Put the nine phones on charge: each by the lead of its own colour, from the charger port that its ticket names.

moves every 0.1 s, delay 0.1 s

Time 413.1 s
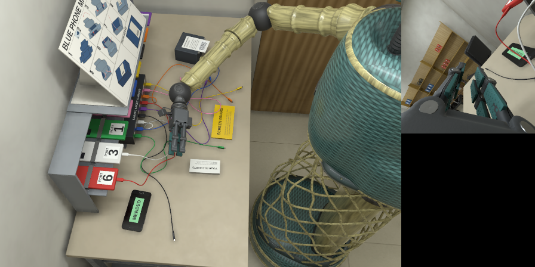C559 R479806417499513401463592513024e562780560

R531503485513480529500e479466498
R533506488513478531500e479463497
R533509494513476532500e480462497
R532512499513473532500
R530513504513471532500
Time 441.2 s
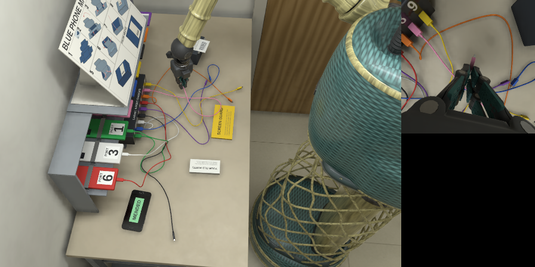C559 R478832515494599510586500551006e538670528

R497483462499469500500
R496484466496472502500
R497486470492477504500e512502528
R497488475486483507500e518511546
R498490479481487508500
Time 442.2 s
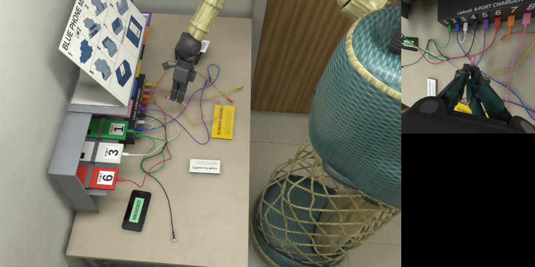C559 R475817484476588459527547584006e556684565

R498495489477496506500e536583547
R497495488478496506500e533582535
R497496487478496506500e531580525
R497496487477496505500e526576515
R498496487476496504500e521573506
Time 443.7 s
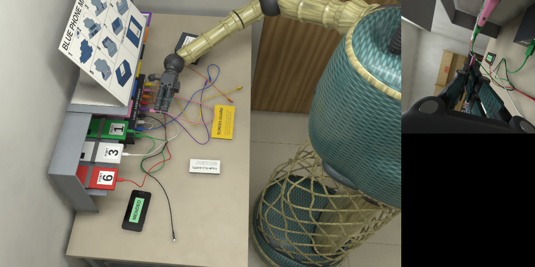C559 R460811466482500402499600500006e573773574

R494501500
R498500500500500500500
hold
hold
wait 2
R497499500
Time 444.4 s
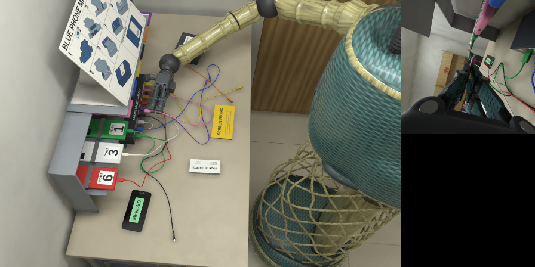C559 R456811466481500402500600500006e570773572

R493499501500500499500
R487498501
R483497501
R482497501
R485498501
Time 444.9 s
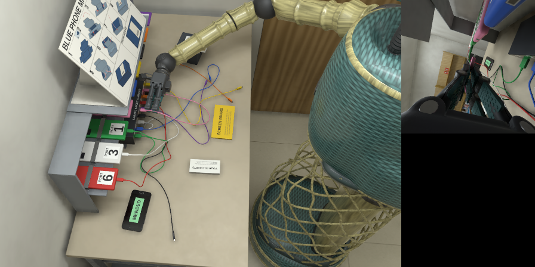C559 R451810467482500402500600500006e566772569

R490499501e495503493
R494499500
hold
hold
hold
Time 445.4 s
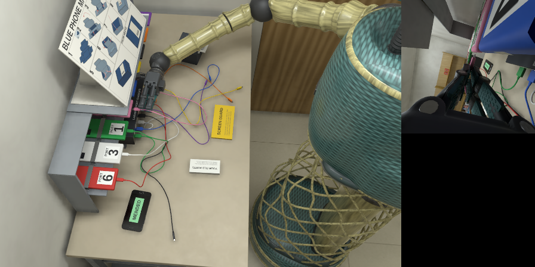C559 R446810467481501402501600500006e563772566

hold
hold
R500499499
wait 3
R499500500
R496500500
R494500500
R494500500
R494500501
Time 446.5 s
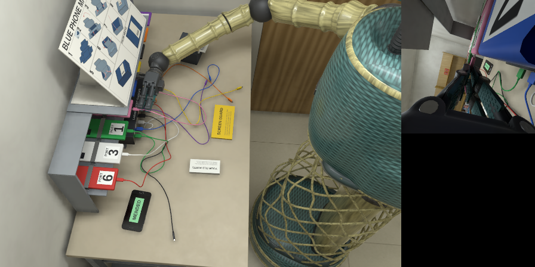C559 R445809467482500402500600500006e562772565

R494500501
R494500500
R494500500
hold
R493500500
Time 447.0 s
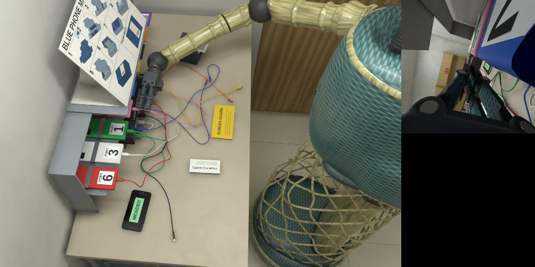C559 R444809467483501401500600500006e561772564

hold
hold
R495500500
R494500500
hold
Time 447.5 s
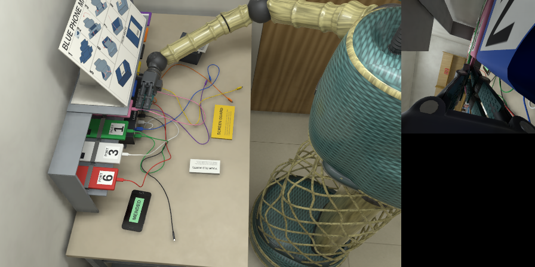C559 R443809467483501402500600500006e561772563

R493500500
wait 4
R499500500500501500500
R500500500500501501500
R500500500500501501500
R501500500
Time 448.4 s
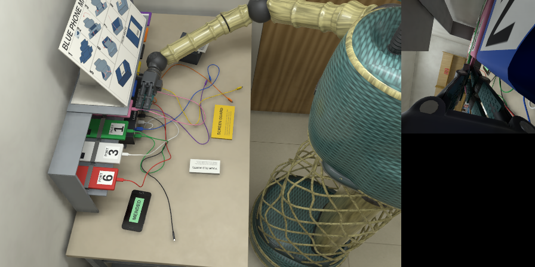C559 R443810467482500402500600500006e561772564

hold
hold
hold
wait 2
R501499500500500500518
hold
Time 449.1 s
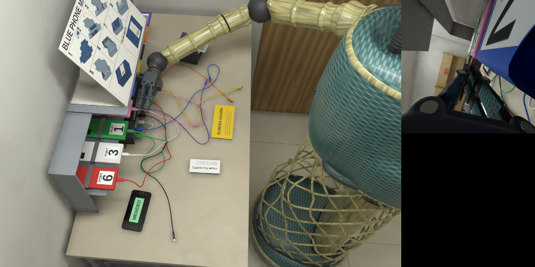C559 R443810467482500402500600500006e561772564

hold
R500500500
hold
R500500500
R502500503
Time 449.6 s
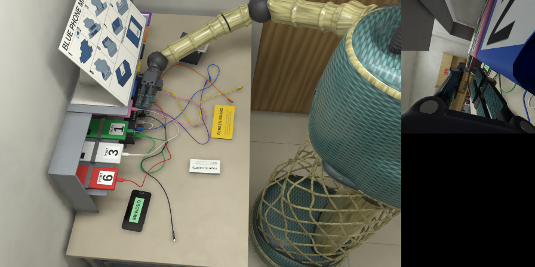C559 R444809468482500402500600500024e561772564

R503500508
R508500513
R514499516
R524498516
R534497512
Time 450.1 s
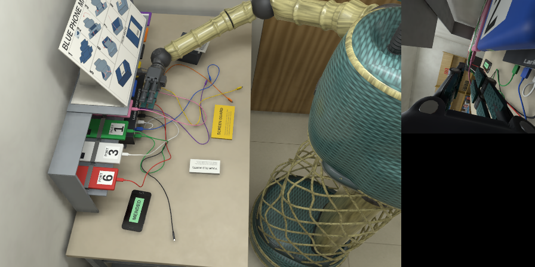C559 R448809474482500402500600500024e565771568

R540497508501500500500
R543495505502500500500e533496527
R540493504505498500540
R534492506510497499540
R525491509516496499540
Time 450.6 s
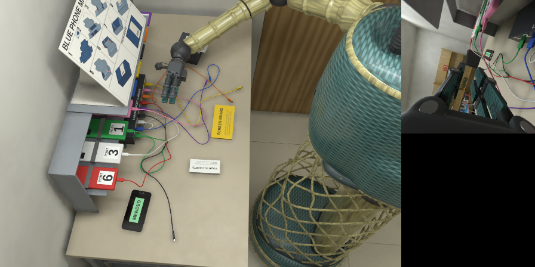C559 R470807478482506402500600506029e582767583

R517492514521494499528
R513493517525494499500
R512495518527494499500
R512496518528493500500e489430502
R511496518528493500500
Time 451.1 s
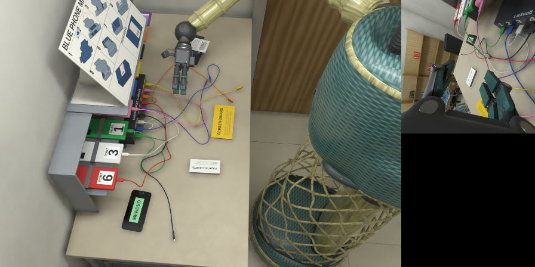C559 R479803486491546412499589546066e582736592

R511497518528494501500
R512497518529494501500
R512497518529494502500
R512497517528494503500e485430474
R512497517528494503500e485431468
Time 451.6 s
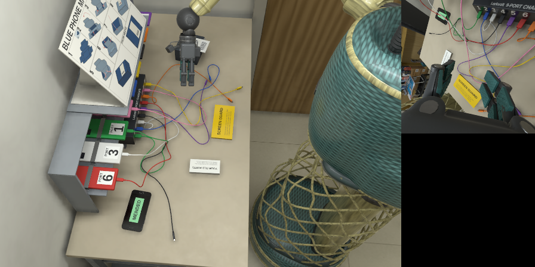C559 R486802496497583444489555583066e576699587

R512497517528494504500e483431460
R512498518527492505500e483435456
R512498519525490505500e486444457
R512498522520486505500
R513499525514481504500
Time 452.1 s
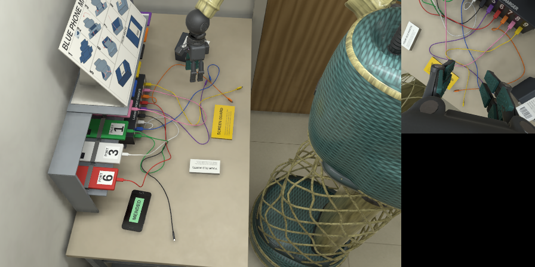C559 R493802506493599486472511595066e570666569

R513499528509475503500
R513500530504471502500e522508524
R512500529501469500500e527518534
R511500529501468500500e528521533
R511500528501467500500
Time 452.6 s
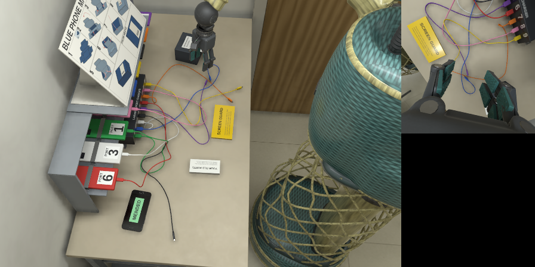C559 R500801521493599493428500570066e579664575

R510500526500467500500
R510499525500468500500
R510500526500468500500e523518521
R508503524500469500500e520519519
R508507522500471500500e514518514
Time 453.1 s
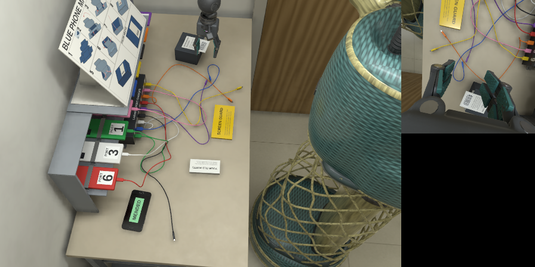C559 R506801536498599490401499515066e593674588

R507515517500475500500e507517510
R504525512500481500500e498519506
R502538507501488500500e490523503
R501549503e483527500
R500552501500499500500e481527499
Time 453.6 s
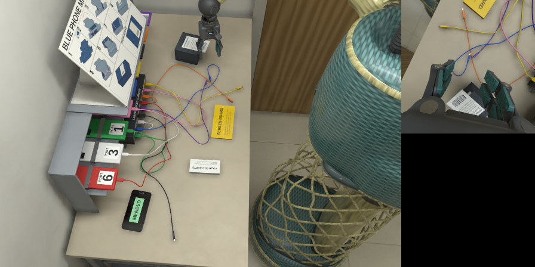C559 R509816543502599490402500479066e595685594

R500548499e482525498
R500538499e485520497
R500526499e490515498
R500515499e496509500
R500507499
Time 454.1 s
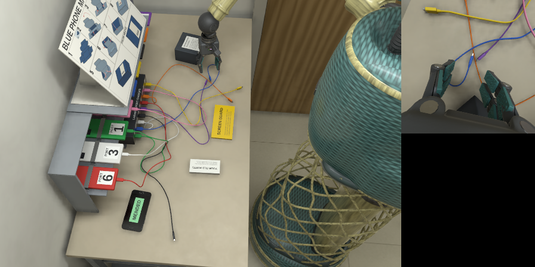C559 R509837543502599489402500479066e586698593

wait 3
R500500500
R500500500
hold
hold
R500501499500500500460
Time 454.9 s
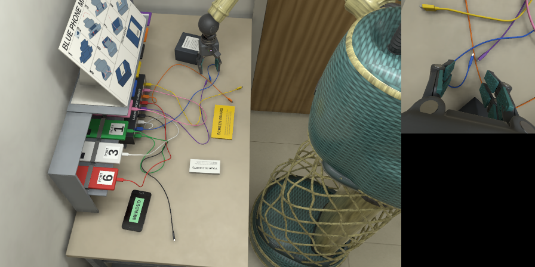C559 R509838543502599489402500479066e585699592

R500503499501500500460
R501505500501500500460
R501505500500500500464
R500505500
R500505500
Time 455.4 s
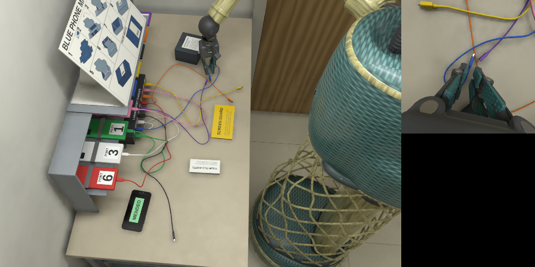C559 R509840543502599490402500479016e584700592

R501505499
R500505499
R500505500
R500506500
R500506500
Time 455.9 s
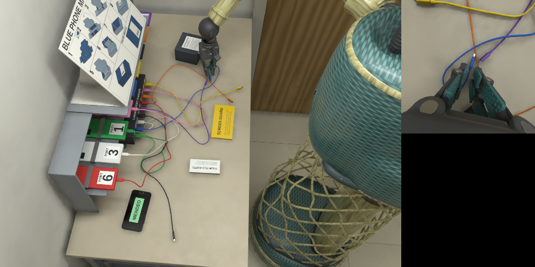C559 R509843543502599490402500479016e583701592

R500505500
R500503500
R500502499
R500502499
R500502500
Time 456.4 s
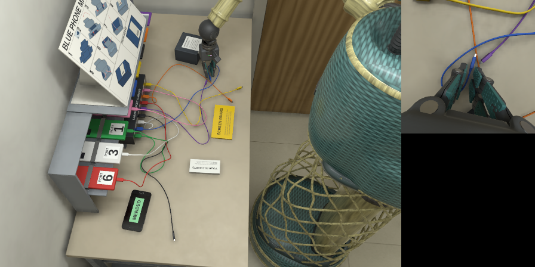C559 R509845543502599490402500479016e582703591

R500502500
R500502499
R500500500
R500500499
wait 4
R500500500500500500484
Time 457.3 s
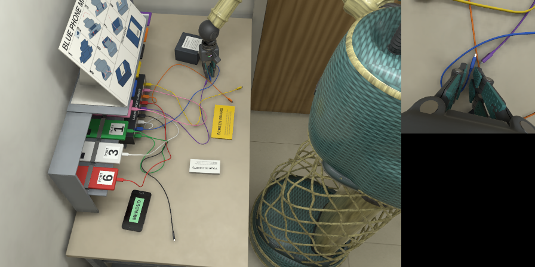C559 R509846543502599490402500479016e582703591

hold
R499499500
hold
hold
R500500499500500499500
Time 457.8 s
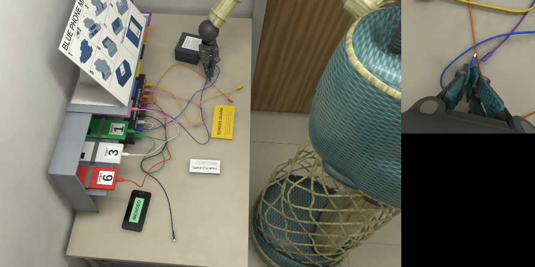C559 R509846543502599490402500479006e582703591

hold
hold
R500499502
R500499504
R499499508
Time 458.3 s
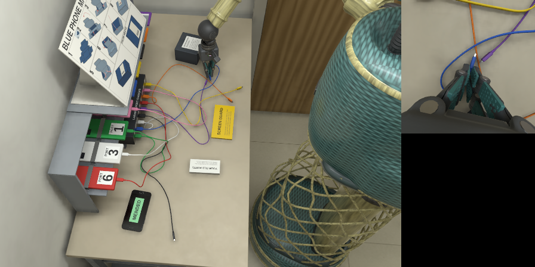C559 R509846544503599490402501479006e581703591

R497499511
R497498512
R497496511
R498490508
R499482504500501500500
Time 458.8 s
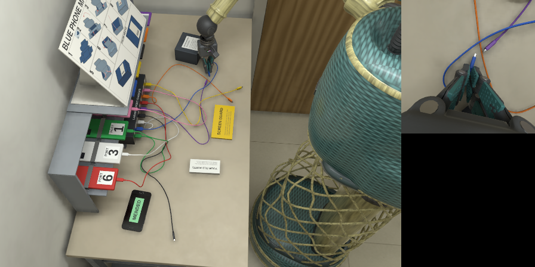C559 R507845550503599490402501479006e584703592

R499470500500503500500e511484503
R498461496500506500500e514478503
R497458492500511500500e511474500
R496462489500517499500e507473497
R494472485500523499500e499477493
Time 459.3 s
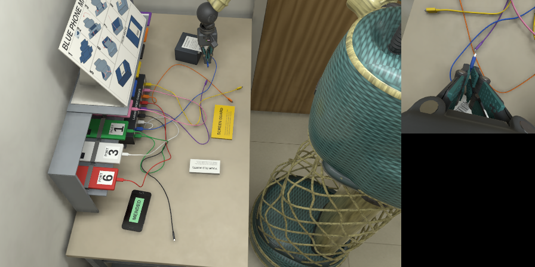C559 R506826548501599490400500493006e590693593

R492483481500527500500e492481490
R491492478500530500500e486483487
R491497475500532500500e480485483
R490500474500533500500e477486481
R490500473500534500500e474484477
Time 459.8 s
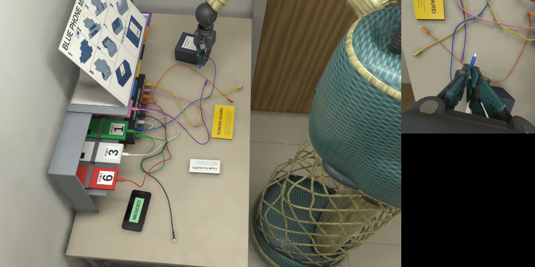C559 R502820537495599491411500546006e584683587

R489499472500534500500e472482473
R489500472500534500500e472484472
R488499472498532499500e474487473
R487498474496529498500e479493479
R486497476492524497500e491508496
